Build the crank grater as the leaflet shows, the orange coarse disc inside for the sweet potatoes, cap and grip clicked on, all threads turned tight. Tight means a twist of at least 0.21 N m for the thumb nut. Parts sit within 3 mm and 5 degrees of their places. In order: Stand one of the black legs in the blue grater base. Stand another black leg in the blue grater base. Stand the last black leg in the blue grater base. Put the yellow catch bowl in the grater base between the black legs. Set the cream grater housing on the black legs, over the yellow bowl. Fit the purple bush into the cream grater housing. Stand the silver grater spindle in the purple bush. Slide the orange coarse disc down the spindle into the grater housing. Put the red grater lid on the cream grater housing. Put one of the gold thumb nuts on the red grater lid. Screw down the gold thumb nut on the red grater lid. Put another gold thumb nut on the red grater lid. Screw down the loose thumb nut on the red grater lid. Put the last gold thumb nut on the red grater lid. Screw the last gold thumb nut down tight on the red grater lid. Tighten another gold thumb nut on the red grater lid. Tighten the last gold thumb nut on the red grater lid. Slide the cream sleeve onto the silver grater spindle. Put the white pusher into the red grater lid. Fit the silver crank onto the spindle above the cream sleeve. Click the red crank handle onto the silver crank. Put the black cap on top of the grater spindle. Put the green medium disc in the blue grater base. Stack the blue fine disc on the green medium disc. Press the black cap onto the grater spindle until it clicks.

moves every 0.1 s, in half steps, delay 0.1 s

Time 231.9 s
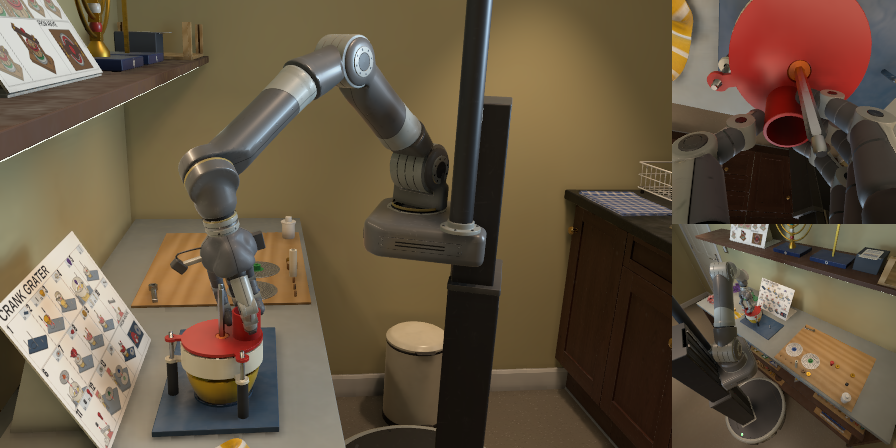C516 R459627520519597512464496593044t500470675i530520676m500537678r470521676e502513579

hold
R500502500
hold
hold
Rt500517495i500494498m500482496r500494498
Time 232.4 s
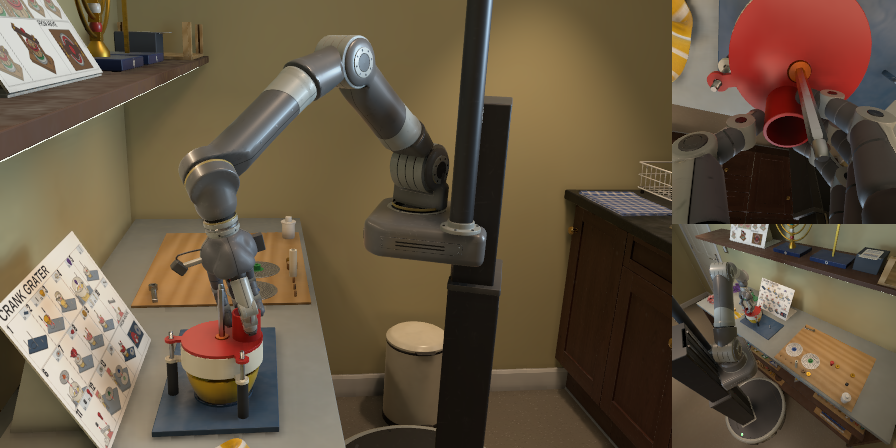C516 R459627520519597512464496593044t500470675i530520676m500537678r470521676e502513578

Rt500499500i500499500m500499500r500499500
Rt500499500i500502500m500501500r500501500
Rt500498500i500503500m500503500r500503500
Rt500497500i500505500m500503500r500504500
Rt500492500i500514501m500507500r500514501
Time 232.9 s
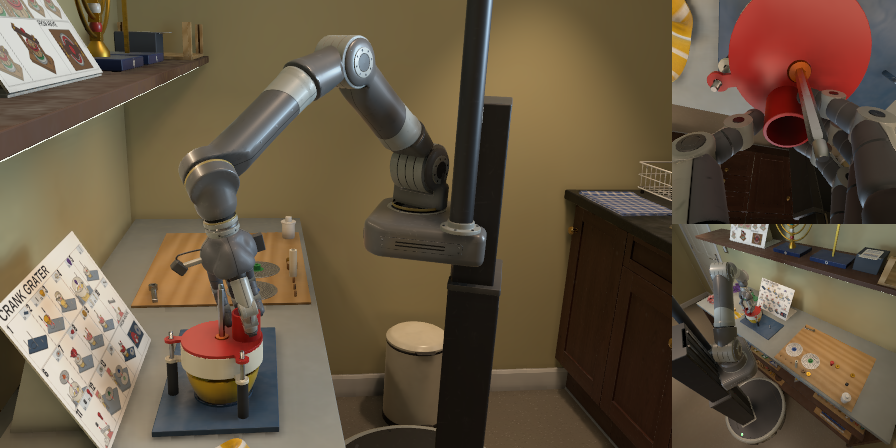C516 R459627520519597512463496593051t500466675i530523676m500540679r470524676e502513578

Rt500487500i500522501m500509499r500521501
Rt500491500i500517501m500505499r500517501
Rt500495501i500508501m500499500r500508501
Rm500495500
Rm500496500
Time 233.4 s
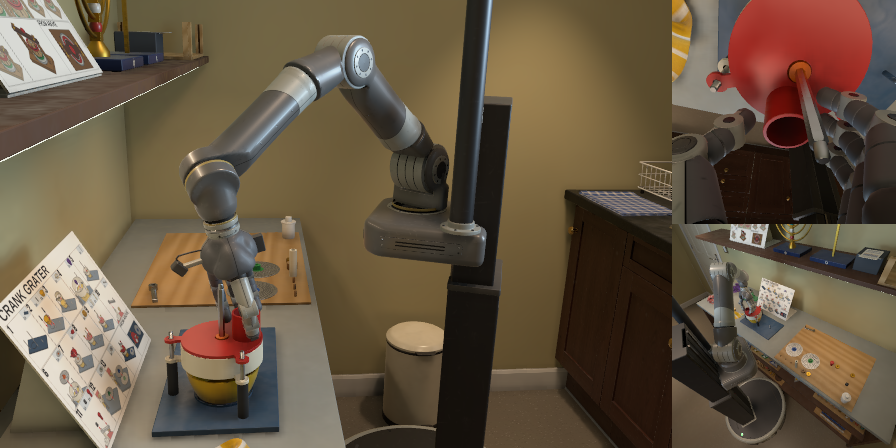C516 R459627520519597512463496593066t500456676i530543678m500545678r470543678e502513578

hold
hold
R500484500
R500468500
R500462500
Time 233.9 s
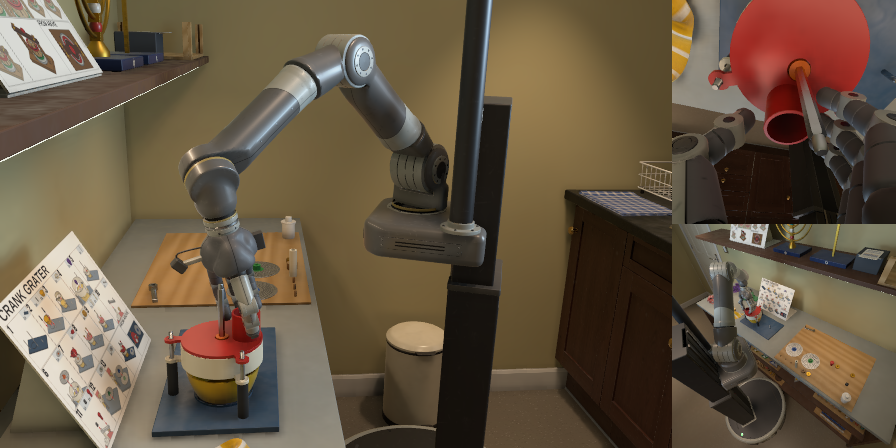C516 R459624520519597512463496593064t500456676i530542678m500543678r470543678e503512579

R501466503
R499480502
R500494500
hold
hold
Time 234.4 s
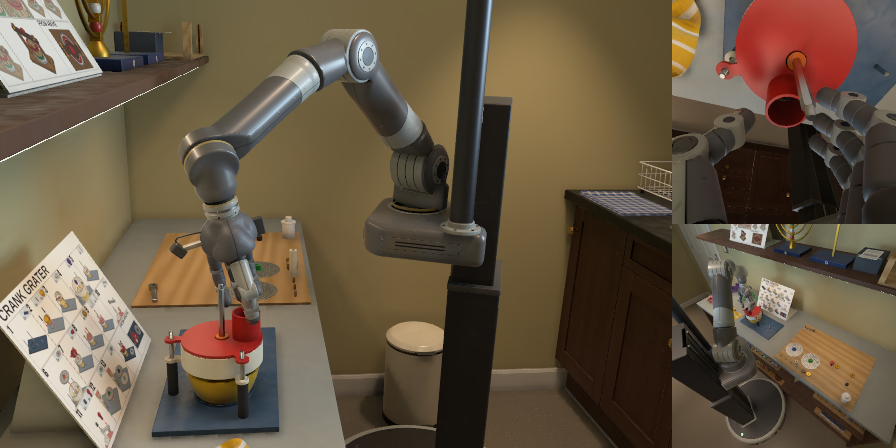C516 R459619520519597512464496593064t500456676i530542678m500543678r470543678e504511580

Rt500499500i500501500
Rt500493502i500511502m500506502r500511502
Rt500477505i500535501m500522504r500535501
Rt500463503i500561491m500537502r500561491
Rt500461498i500564480m500538498r500563480
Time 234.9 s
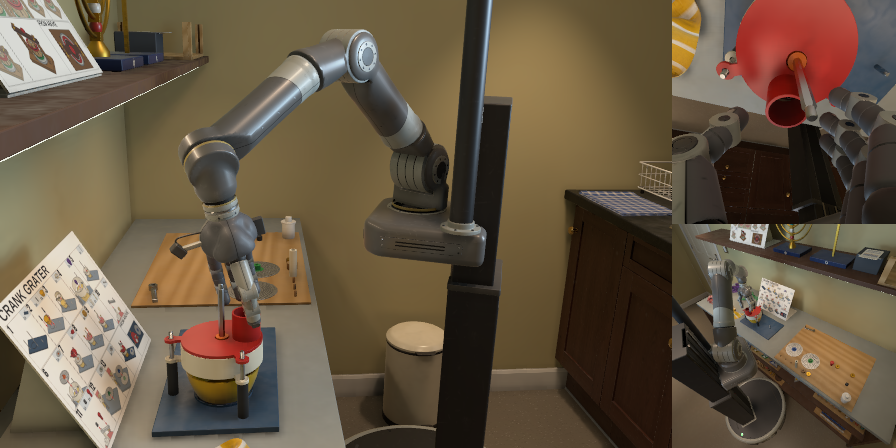C516 R459619520519597512463496593106t500435681i530578680m500565682r470578680e504511580

Ri500545479m500526496r500545479
Rt500485496i500522486m500512497r500522485
Rt500493497i500509493r500509493
hold
R501498503t500498499r500502498
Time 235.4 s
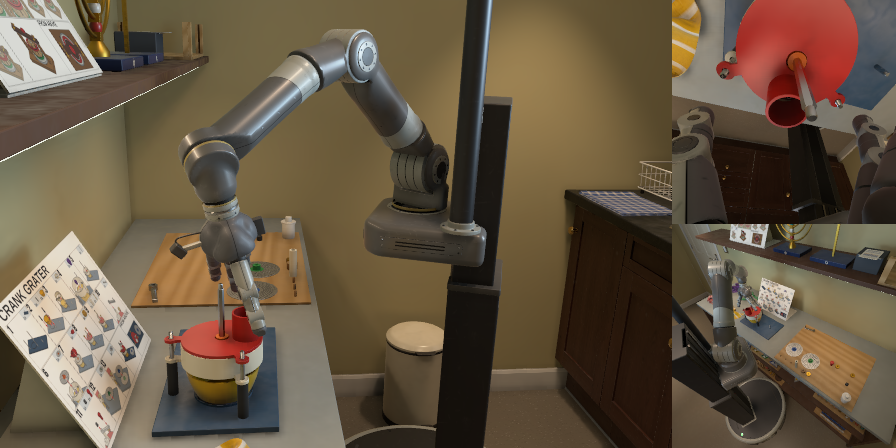C516 R459619520519597512463496593152t500409677i530624658m500590679r470624658e504511580

R501484509
R501472522499498502500t500504500m500496500
R504478548499494502500t500512500m500488500
R505494574499492502500t500512500
R506504600499490502500t500510499m500490499
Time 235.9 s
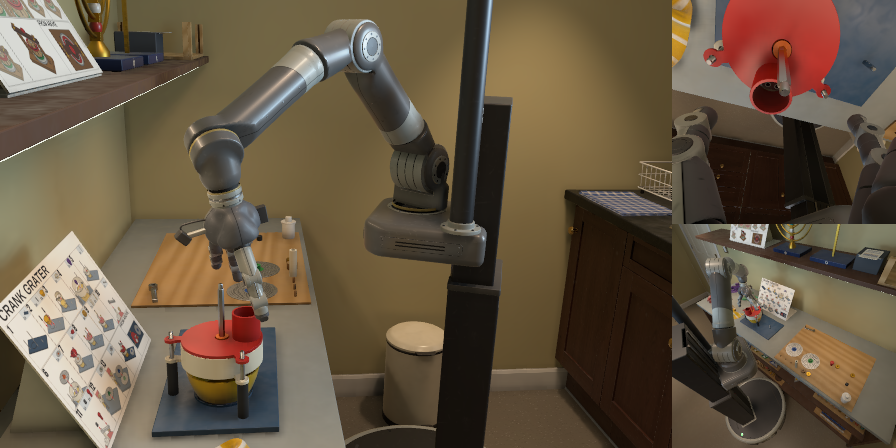C516 R460616530517598512460496592138t500418676i530625657m500579679r470624657e507503587

R506508617499486504500t500508499m500490499
R506510624499486504500t500507500m500490500
R508512624499486504500t500506500m500489500
R506514624497486501500t500507500m500488500
R505512625499486502500t500507500m500489500
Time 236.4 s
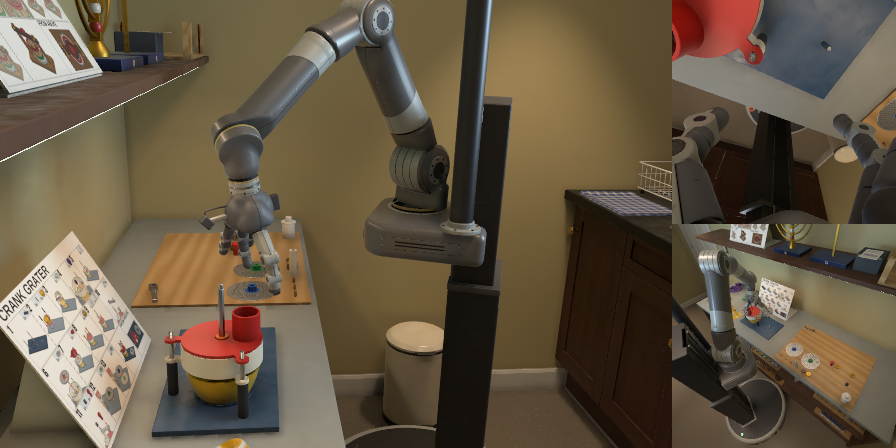C516 R462619564513599511448497585112t500428676i530625657m500563678r470624657e514491605

R505512625499488504500t500508500m500489500
R507514622499488504500t500508500m500488500
R507514622499486502500t500509500m500488500
R506514624499486502500t500509500m500488500
R505514625499488504500t500509500m500488500
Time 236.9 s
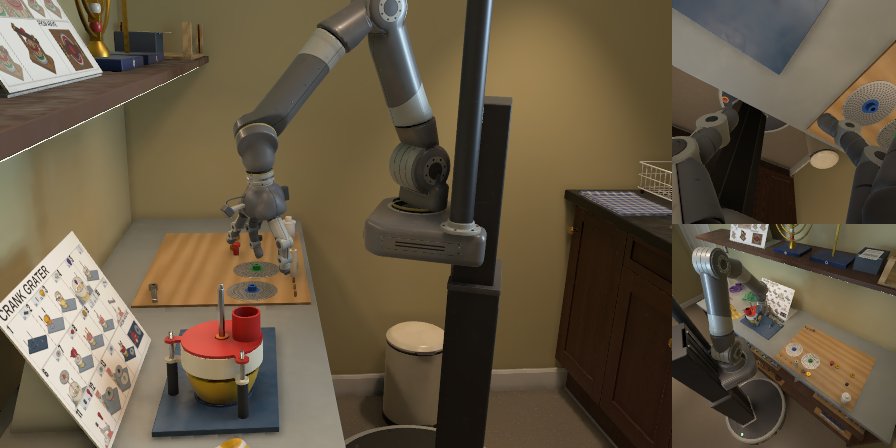C516 R463623598508599510437498578083t500439676i530625657m500545678r470624657e522485620

R506514624497488503500t500509500m500488500
R508516624497486501500t500509500m500494500
R506518624499486502500t500511500m500494500
R506516624499488504500t500511500m500496500
R506516624499488504500t500512500
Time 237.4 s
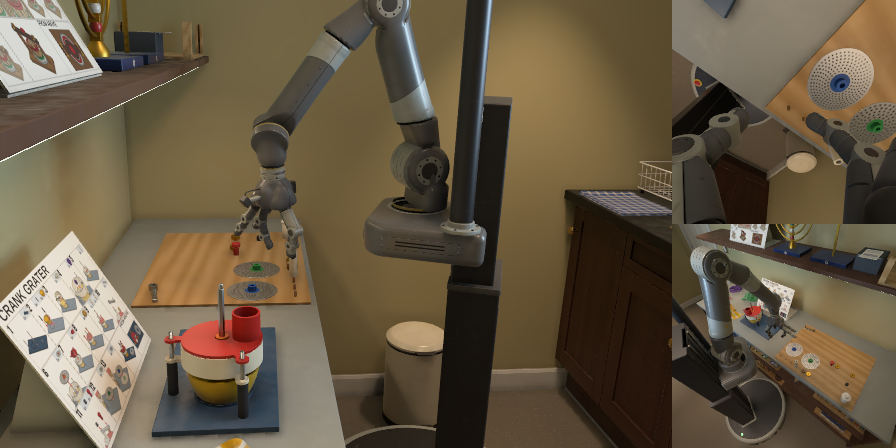C516 R465628633505600507428499569057t500453676i530625657m500533678r470624657e525483630

R508520624499486502500t500512500
R507522622497486501500t500504499i500499500m500493498r500499501
R507522622497486503500t500513496i500497503m500478493r500497503
R506524624499486504500t500503499i500500499m500498499r500501500
R505528621499488502500t500503500i500501499m500508502r500501499
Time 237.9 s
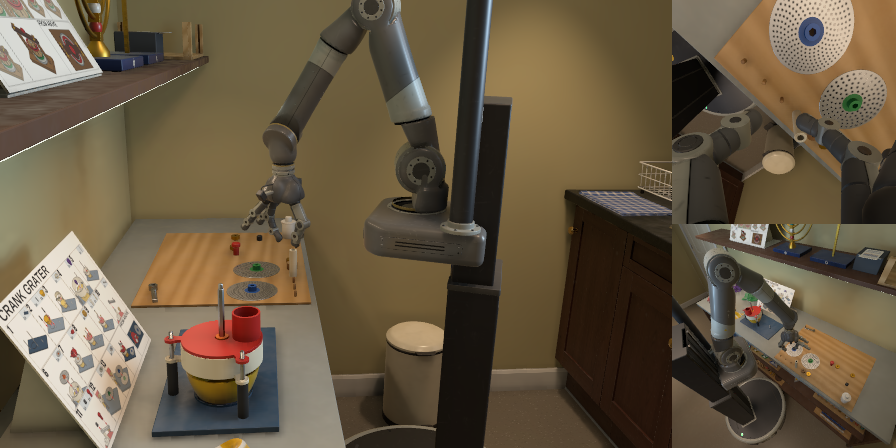C516 R467634667502600504419499559029t500467674i530624658m500519674r470624658e519485641

R503534620497488501500i500501499
R504542618497486501500t500500501
R503548614497486501500i500505496
R499554596499488502500
R499556574499492504500i500501499
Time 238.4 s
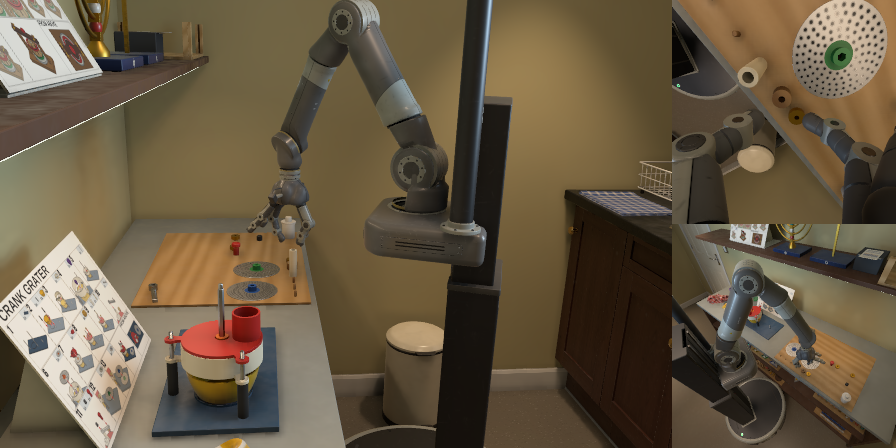C516 R468645697501600500413501550042t500466676i530624658m500531678r470624657e508492657

R500550547499494502500
R499540521
R498522506
hold
hold
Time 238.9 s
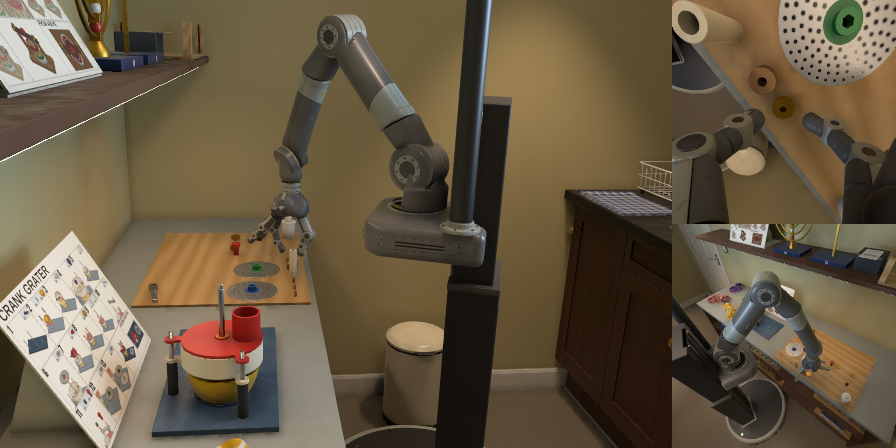C516 R467655706500600500411500546042t500466676i530624657m500531678r470624657e501501669

hold
R499512497
R499522497
R500530500
R500530500
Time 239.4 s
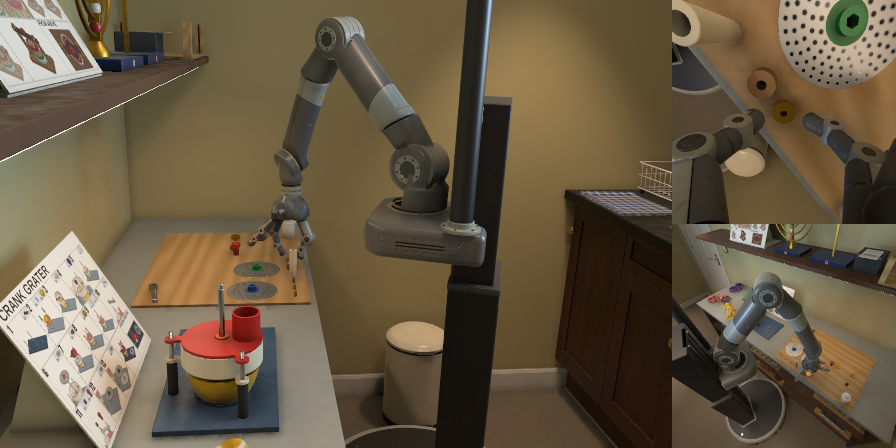C516 R467659705500600500411500546042t500466676i530624657m500531678r470624657e499503671

R501524498
R500512500
R500504500
hold
Rt500504500m500497500
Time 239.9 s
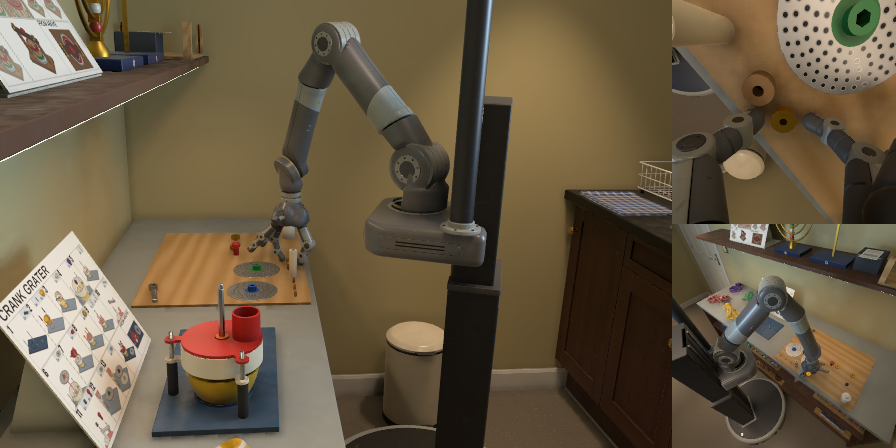C516 R467662705500600500411500546042t500466676i530624657m500531678r470624657e497505673

Rt500505500m500491500
Rm500496500
Rt500505500m500496500
Rt500505500m500496500
hold
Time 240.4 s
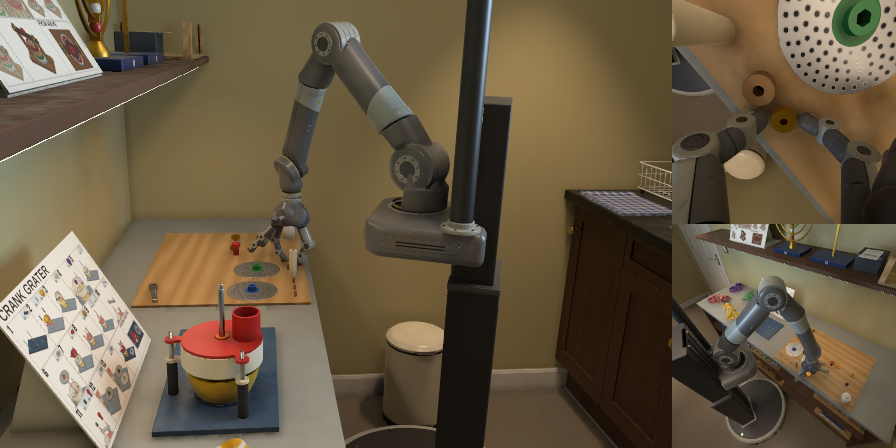C516 R467662705500600500411500547030t500471676i530624657m500525678r470624657e497505673

Rt500501500m500499500
Rt500506499i500498502m500492498r500498502
Rt500511497i500494505m500485495r500495504
Rt500514496i500493506m500481493r500493506
Ri500492506r500492506
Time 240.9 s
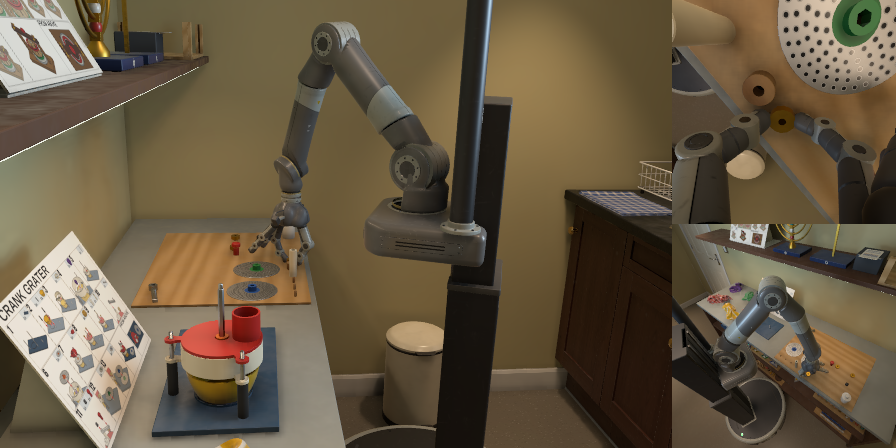C516 R467662705501600500411501546023t500474676i530620661m500520677r470620660e497505673

Ri500492506r500492506
Rt500511497i500492506m500485495r500492506
R500496500t500510497i500492505m500487495r500492505
R500488500i500492505m500488496r500492505
R500478500t500508497i500492505m500488496r500492505
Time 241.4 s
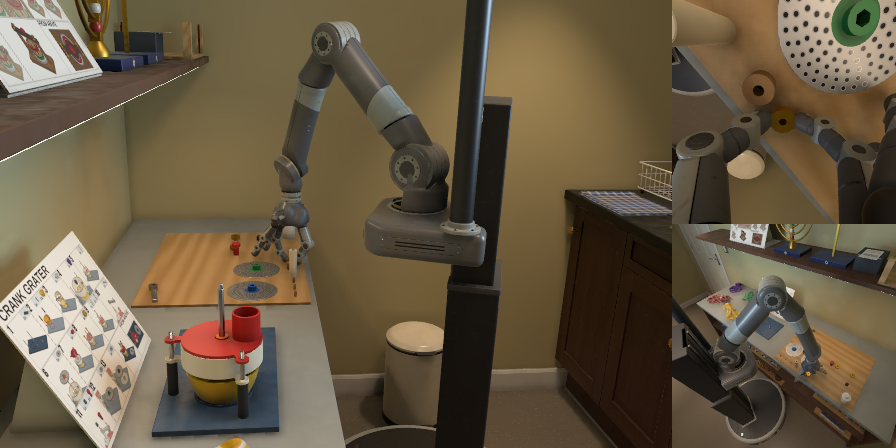C516 R467662705500600500411500546022t500475676i530608670m500520677r470609668e497505673

R500472500t500508498i500492504m500489497r500492505
R500476500t500507498m500490497r500492504
R500486500i500496502r500492504
Rt500506499i500495502m500491497r500494503
Rt500505498m500492497
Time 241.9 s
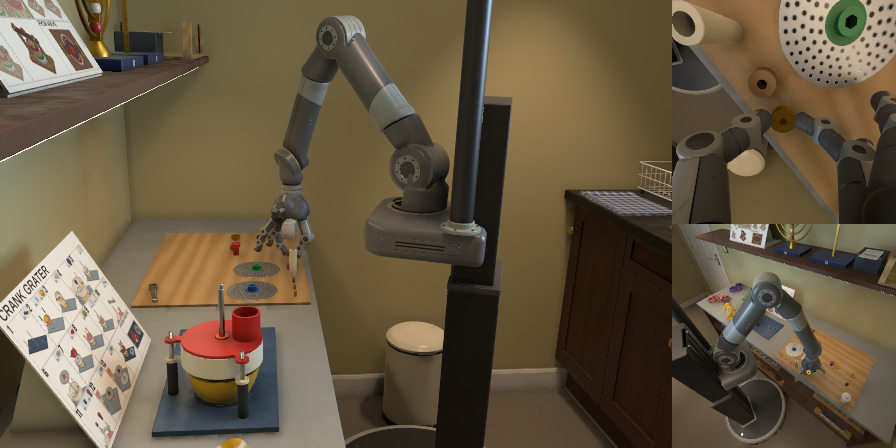C516 R467657705500600500411500546023t500475676i530598675m500521678r470596675e501501670

Rt500504499i500498501m500493498r500499500
R500498500i500502499m500494498r500503499
R501496498i500505498r500505498
R501482492500498500500t500503499i500506497m500495498r500506497
R501464481500496500500i500505497r500505497
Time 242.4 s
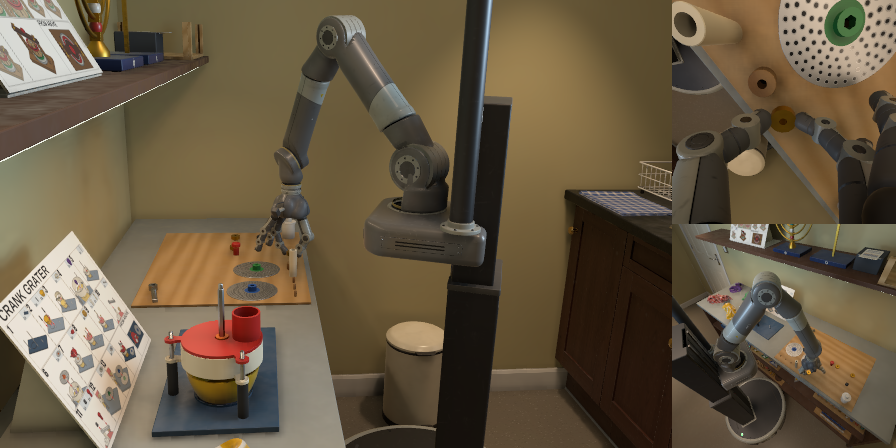C516 R467655705500600500411500546024t500474676i530600674m500522678r470599674e501500669

R499446457500490500500i500504498m500494498r500505497
R498438431500484500500t500505499i500502499m500492498r500502499
R497438409500482500500t500506498i500498501m500491497r500498501
R495440396500478500500i500495503r500495503
R494444389500478500500i500494503r500494503
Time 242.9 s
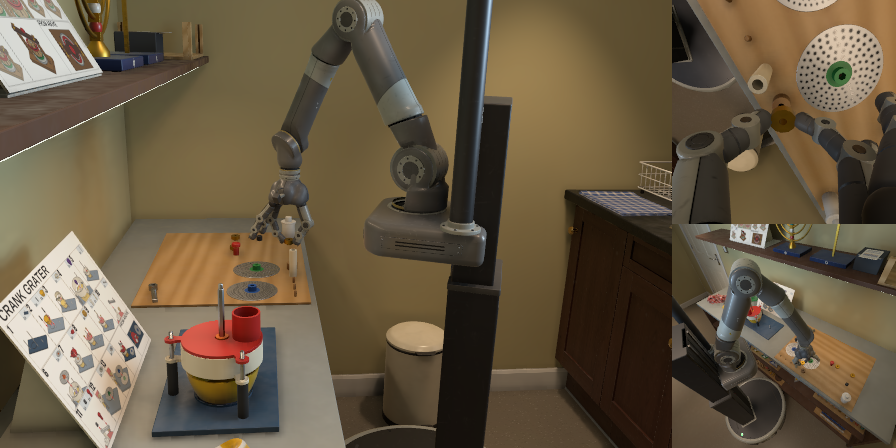C516 R466639684499600501405499532023t500475676i530601673m500521678r470601673e514488652

R492450387498478499500t500505499m500492498
R489454383498478499500
R488456383498480499500i500501500r500501500
R490458381498480499500t500504499i500502499m500493498r500502499
R490460381498480499500t500503499i500504498m500495498r500504498
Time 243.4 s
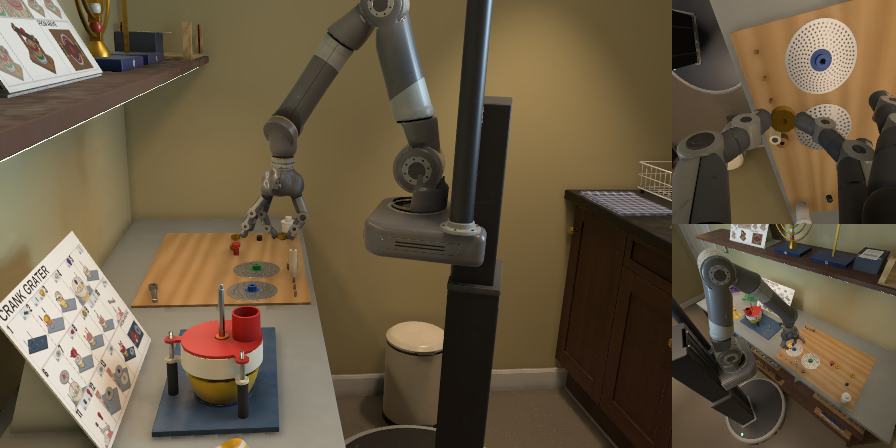C516 R464626652499600501401499512024t500474676i530598675m500521678r470599675e528482639

R489462383498480499500i500507496m500496498r500507496
R488462383498480499500t500502500i500509495m500497499r500509495
R489462379498480499500i500510494r500510494
R491464380498480499500t500504499m500494498r500506496
R493466380498480499500i500502499r500502499
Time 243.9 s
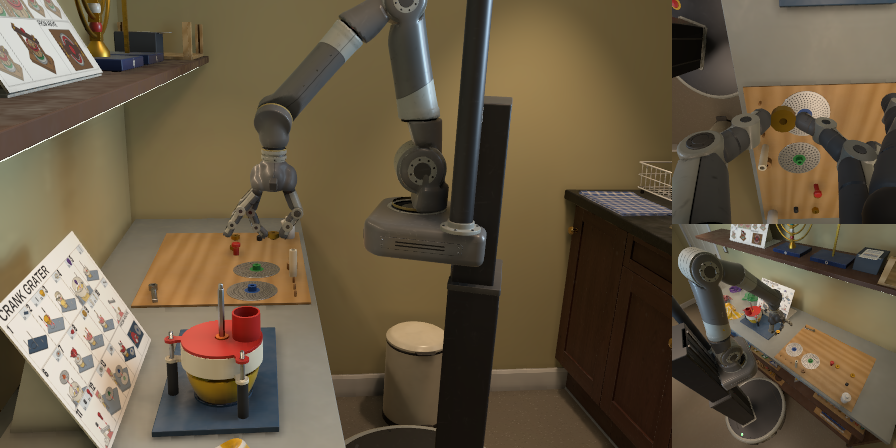C516 R461615619499600501400499492024t500474676i530610668m500522678r470610668e535480632

R493466380498480499500t500503499m500495499
R493466380498478499500i500500499m500496499r500501500
R495468379498478499500i500502498r500502499
R495472379498480499500t500502499i500504497m500496499r500503498
R495476379497480501500i500505497m500497499r500503497
